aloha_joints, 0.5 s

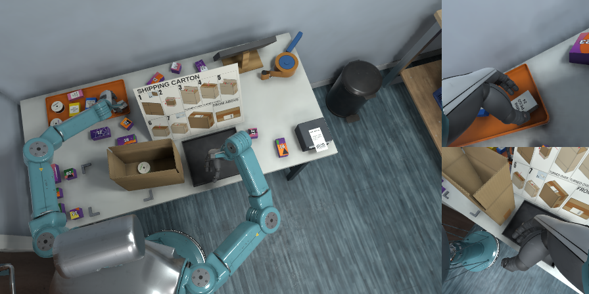R joints 77 34 -44 89 93 -113 30, 457 -171 982, -72 4 -69, 60 54 -59, 53, tips 15 13 124, 21 81 125, 4 81 125. L joints 104 38 -120 69 61 -50 98, 693 348 829, 13 -14 -98, -73 -69 0, 55, tips 15 -12 124, 21 -82 126, 4 -82 125. Torso joints 232. Base. Camera 200 -288 2226, 28 8 -96, 26 -97 -1
[1.819, 0.664, -2.091, 1.204, 1.066, -0.877, 1.710, 0.57, 0.015, -0.012, 0.124, 0.021, -0.082, 0.126, 0.004, -0.082, 0.125, 1.352, 0.586, -0.769, 1.560, 1.629, -1.974, 0.526, 0.55, 0.015, 0.013, 0.124, 0.021, 0.081, 0.125, 0.004, 0.081, 0.125, 0.232, 0.000, 0.000, 0.000]

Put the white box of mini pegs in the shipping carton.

[1.809, 0.664, -2.092, 1.217, 1.044, -0.876, 1.737, 0.57, 0.015, -0.012, 0.124, 0.021, -0.081, 0.125, 0.004, -0.082, 0.126, 1.352, 0.586, -0.769, 1.560, 1.629, -1.974, 0.526, 0.55, 0.015, 0.013, 0.124, 0.021, 0.081, 0.125, 0.004, 0.081, 0.125, 0.232, 0.000, 0.000, 0.000]
